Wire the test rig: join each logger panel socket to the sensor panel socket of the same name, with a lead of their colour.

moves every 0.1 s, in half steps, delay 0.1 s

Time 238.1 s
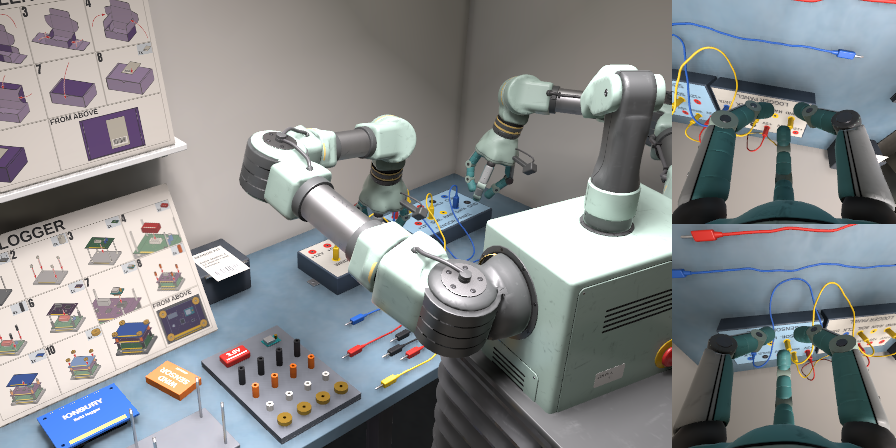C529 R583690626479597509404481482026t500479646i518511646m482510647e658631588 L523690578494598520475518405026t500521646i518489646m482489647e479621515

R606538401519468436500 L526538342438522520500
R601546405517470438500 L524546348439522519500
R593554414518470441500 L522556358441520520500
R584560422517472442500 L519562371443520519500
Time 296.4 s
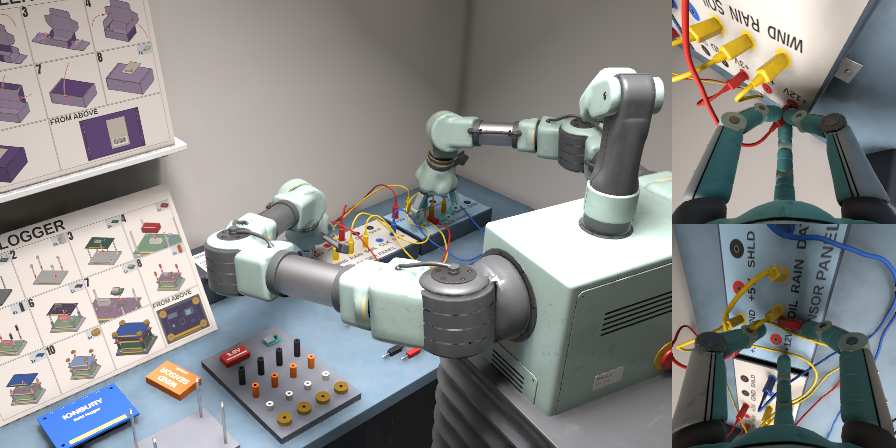C529 R554709639493596526526527407046t500468647i527515646m474515647e620645589 L488710606505575566491566426005t500508644i511495644m489495645e464656500

R510498499518470513500t500506500i496498500m505497500
R517500499528454520500t500506500i496498500m505497500
R521498501533444523500t500506500i496498500m504497500
R525498501536440525500t500505498i494497498m505497498
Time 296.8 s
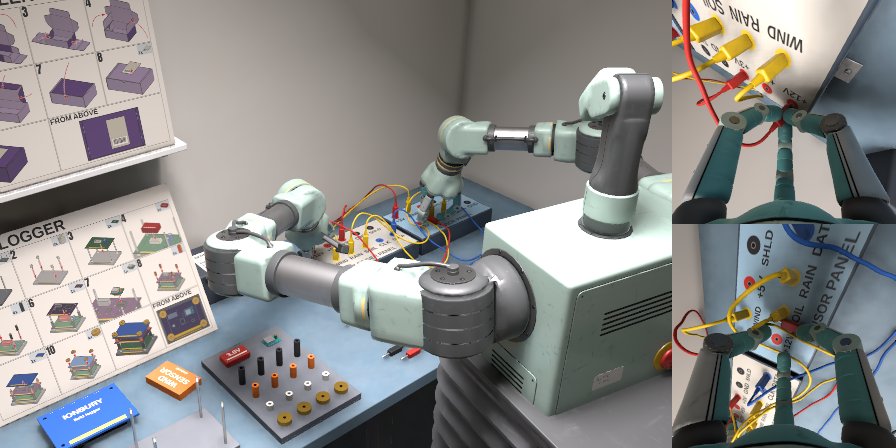C529 R555709639480592534540540417033t500476647i521512646m479512647e629646590 L488710606505575566491567426005t500508644i511495644m489495645e464656500

R524498503536440525500t500509496i489493495m510494495
R520500503533444523500t500501500i499499500m501500500
R513500501528452520500
R507508500519468514500t500496502i505503503
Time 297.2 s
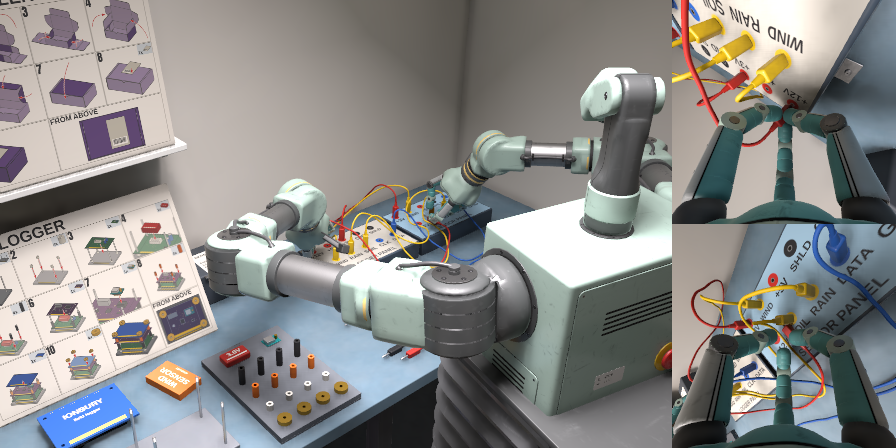C529 R558709640454579540557561445018t500482645i514508644m485508645e648654589 L488710606505575566491566426005t500508644i511495644m489495645e464656500

R504518498
R501520498
R499518497
R502512497
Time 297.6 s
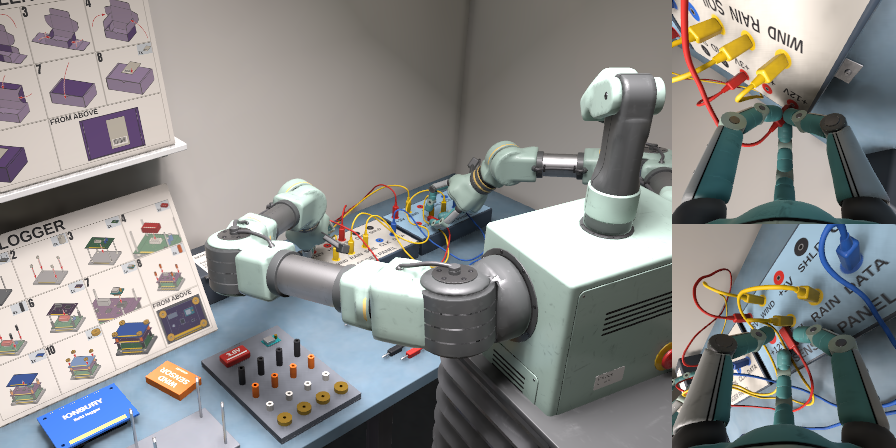C529 R559711641446574540559567455026t500479647i518510646m482510646e654659588 L488710606505575566491566426005t500508644i511495644m489495644e464656500

R503510495t500504500i497498500m503499500
Rt500505500i496498500m503499501
R502506497t500505500
Rt500505500i496499500m503501501
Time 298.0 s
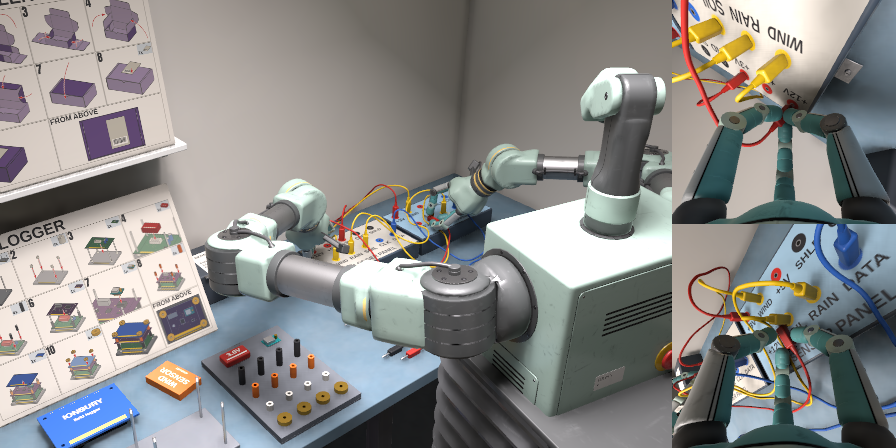C529 R559712640446574540559568455019t500483647i516508646m485506646e655660588 L488710606505575566491566426005t500508644i511495644m489495645e464656500

Rt500505500i496499500m504501501
Rt500505500i496498500m504501501
Rt500505500i496498500m505501501
Rt500505500i500501500m501503500
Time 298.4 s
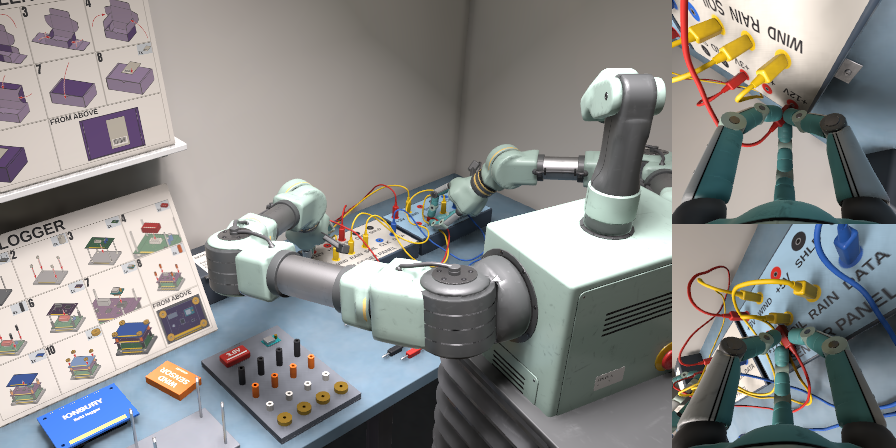C529 R559713640446574540559567455011t500488647i513507647m486504646e655660588 L488710606505575566491566426005t500508644i511495644m489495645e464656500

Rt500505500
Rt500505500m500504500
Rt500502499i496499499m504501499
Rt500505497i491495496m510498497
R504502498
R507496493t500505497i491495496m510498496
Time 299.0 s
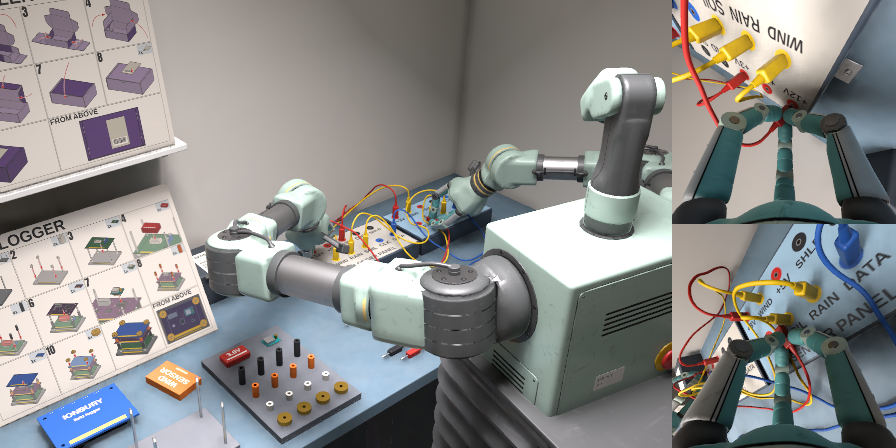C529 R559713640446574540559568456007t500493647i512506647m487504646e655660588 L488710606505575566491566426005t500508644i511495644m489495645e464656500

R513486487t500506497i490495495m510497496
R516470482t500506497i489495495m511497495
R517454480t500506496i488494493m512496494
R513442482t500506496i487494492m513495493
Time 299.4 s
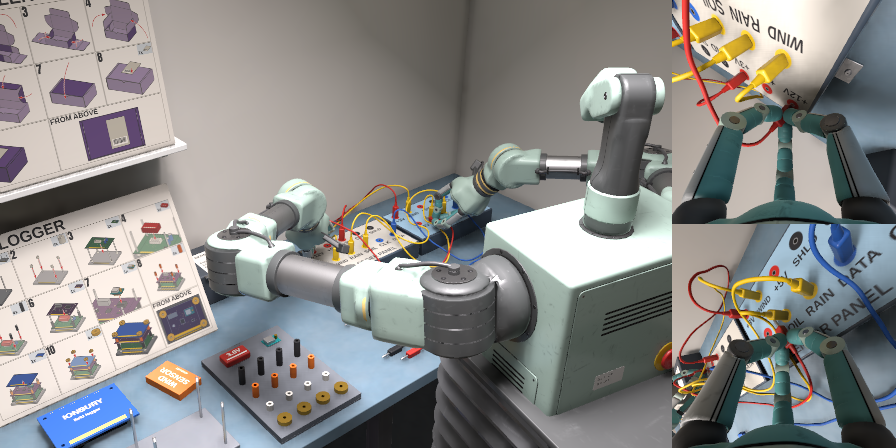C529 R560711638446574540559567455004t500496645i512505647m488504646e657659587 L488710607505575566491566426005t500508644i511496644m489495644e464656500

R508440486t500507496i485493492m514495493
R504454493t500507496i485493491m515494492
R500474496t500508496i484492491m516494491
Rt500508495i483492489m517493490
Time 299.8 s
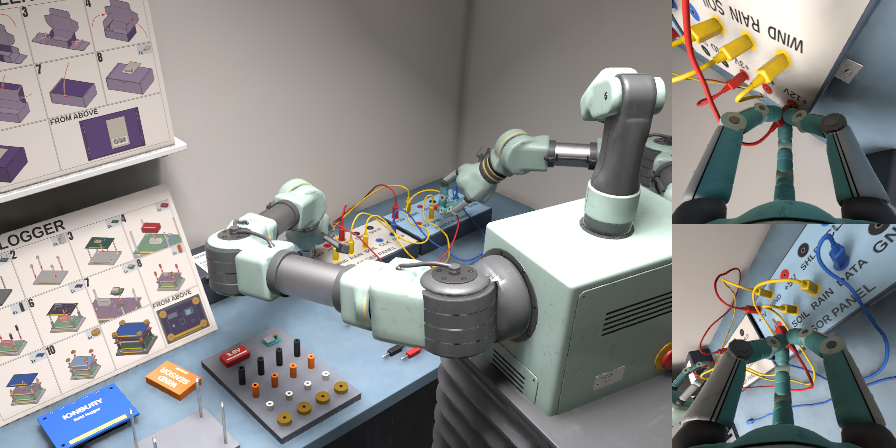C529 R562702636446574540559567455003t500497644i512505646m489504646e660654587 L488710606505575566491566426005t500508644i511496644m489495644e464656500

hold
Rt500508495
hold
Ri483492490
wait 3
R498498499
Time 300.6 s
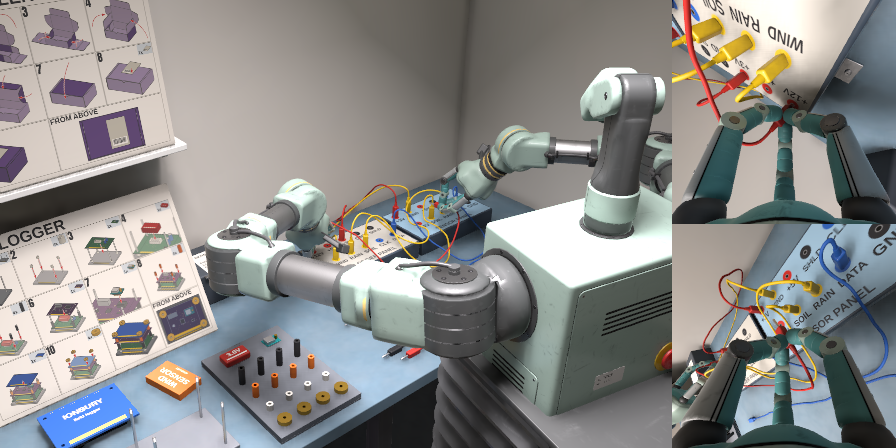C529 R562701636446574540559567455002t500497644i511505646m489504646e660653587 L488710606505575566491566426005t500508644i511496644m489495644e464656500

hold
hold
R499498497
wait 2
R500486496484516507500
R501476494468536513500
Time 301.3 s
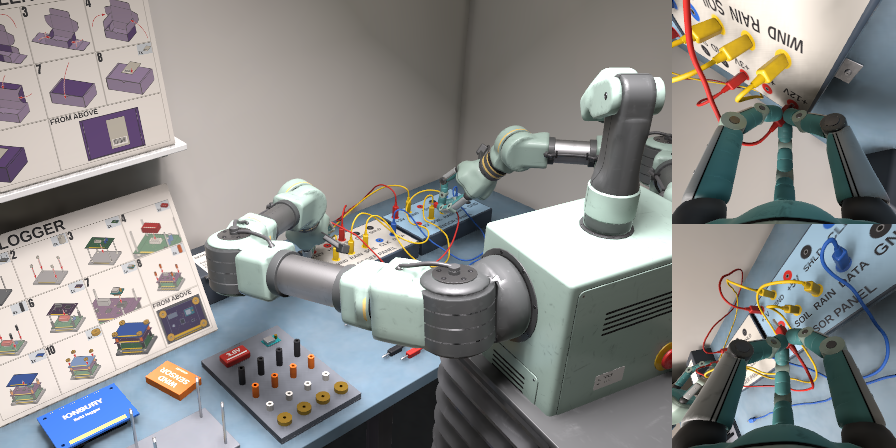C529 R562701636446574540559567455002t500497644i511505646m489504646e660653587 L488710606505575566491566426005t500508644i511496644m489495644e464656500

R500466496452554520500
R498466496446562523500
R494466499440570524500e471466508
R492464502436574526500
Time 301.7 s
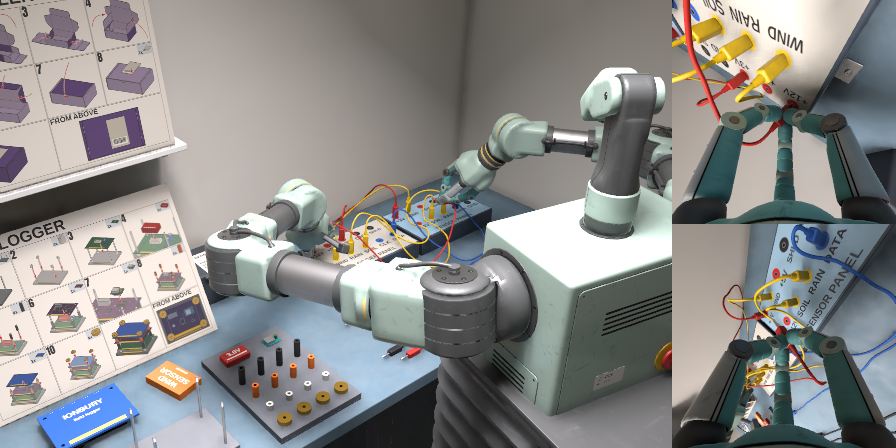C529 R562696636449579535532555423002t500497644i511505646m489504646e658650588 L488710606505575566491566426005t500508644i511496644m489495644e464656500

R489466503433580529500i482493490
R486472503429582531500
R485476505427584530500
R481480507426586532500
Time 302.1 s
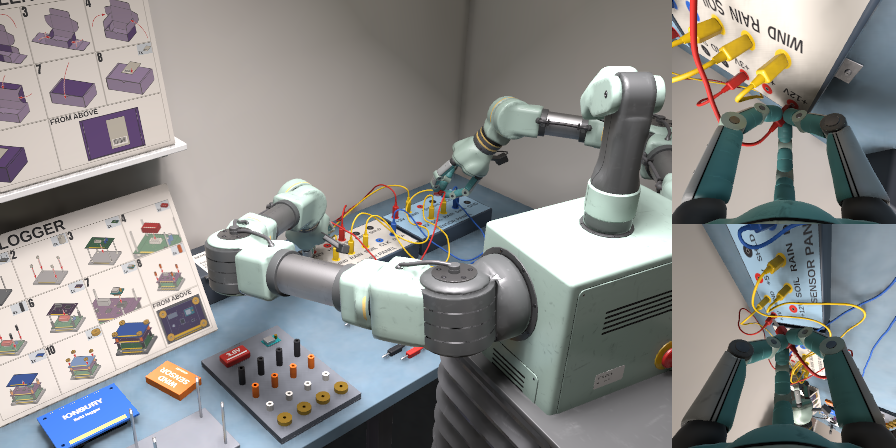C529 R560691636450582526482519404002t500497644i511505646m489504646e654644589 L488710606505575566491566426005t500508644i511495644m489495644e464656500

R482486510427586530500
R480492509429584531500
R480498509432580530500e477500502
R483506508433578529500e480504502
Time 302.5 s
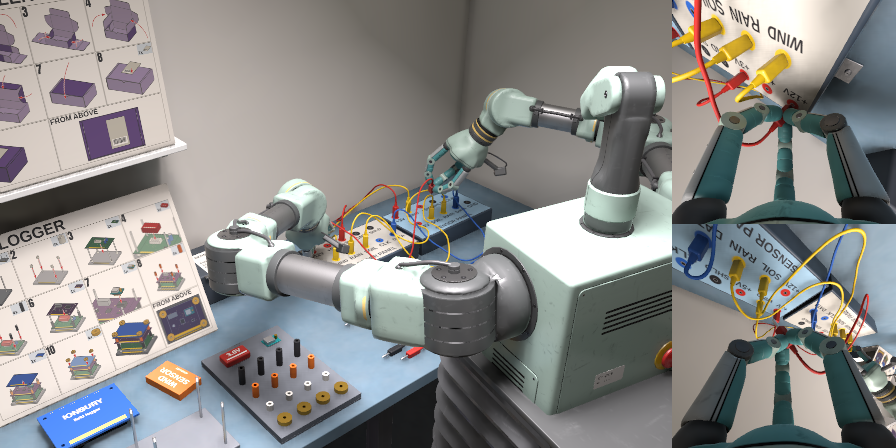C529 R556689638445582516437472427002t500497644i511505646m489504646e649643590 L488710606505575566491566426005t500508644i511496644m489495644e464656500

R483514508438574527500
R487522506442568525500
R488528504450558523500
R492530505461546518500
